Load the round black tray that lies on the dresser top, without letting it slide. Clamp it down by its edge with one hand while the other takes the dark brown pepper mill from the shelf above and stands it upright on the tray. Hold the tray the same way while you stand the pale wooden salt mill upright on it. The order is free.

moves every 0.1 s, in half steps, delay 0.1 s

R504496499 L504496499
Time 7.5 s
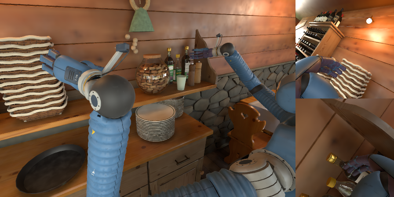C523 R584533530401502516516533593116t515473639i523611642m506611642r489611637e719608519 L450521359475505597590538521116t515527639i523389642m506389642r489389637e466649316

R504492499 L504492499
R504484496e496490498 L504484496e500494508
R506472495e499478496 L506472495e501484513
R506460495501500501500e502464493 L507460493501500501500e504474516
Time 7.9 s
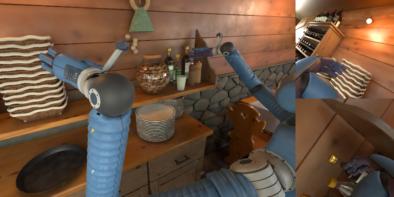C523 R584531530401502516516533593116t515473639i523611642m506611642r489611637e719607519 L450520359475505597590538521116t515527639i523389642m506389642r489389637e466648316

R506452497e503456492 L507454496e504466516
R504448499e500450492 L506448497e502458511
R504442499e496448493 L503440500e501450504
R504446499e496450493 L503444500e503454506
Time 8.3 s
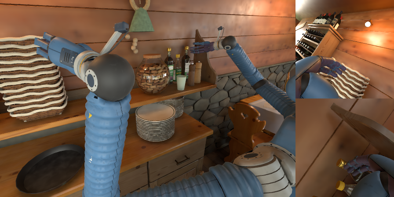C523 R584521529401501516516532593116t515473639i523611642m506611642r489611637e720598518 L450510358475504597590538522116t515527639i523389642m506389642r489389637e467640318

R504450499e499452493 L504448499e502458511
R503454500e500456494 L504452499e502462511
R503456500e499458496 L504454499e502466511
R503456500e499460496 L503456500e502466511
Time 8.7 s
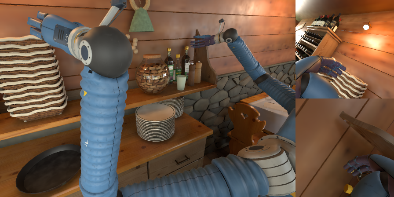C523 R584511529401501516516532593116t515473639i523611642m506611642r489611637e721587516 L450499358475504597590538522116t515527639i523389642m506389642r489389637e467629318

R504458499e499460496 L503456500e502466511
R504460499e499462496 L504458502e502468511
R504460499e497464497 L504458502e502468511
R503462500e497464497 L504458499e502468511
